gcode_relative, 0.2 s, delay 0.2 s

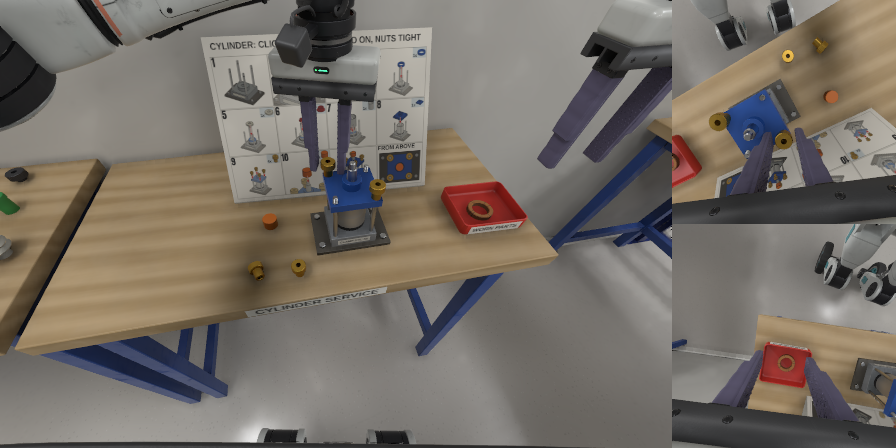R 463 -322 198, 0 0 -100, -19 98 0, 62. L 512 17 142, 0 0 -100, 16 99 0, 33. Base. Head 0 50. Camera 147 1 425, 64 1 -77, 1 -100 0

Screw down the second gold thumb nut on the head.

T2 G91 G1 X-0.1 Y-0.1 Z-0.3 A0.0 B0.0 C25.9 S33.5
